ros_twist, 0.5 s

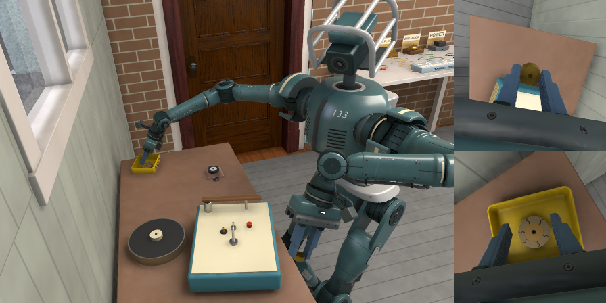R 563 -614 47, 43 -27 -86, -57 -82 -3, 54. L 487 313 230, 44 9 -89, 86 -31 40, 27. Base. Camera 885 733 818, -42 -76 -50, -86 51 -6

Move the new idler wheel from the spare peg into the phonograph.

right_twist: {linear: {x: -0.052, y: 0.056, z: 0.098}, angular: {x: 0.01, y: 0.09, z: 0.25}}
right_gripper: {position: 0.064}
left_twist: {linear: {x: 0.000, y: 0.000, z: 0.000}, angular: {x: 0.00, y: 0.00, z: 0.00}}
left_gripper: {position: 0.000}
cmd_vel: {linear: {x: 0.000, y: 0.000}, angular: {z: 0.000}}
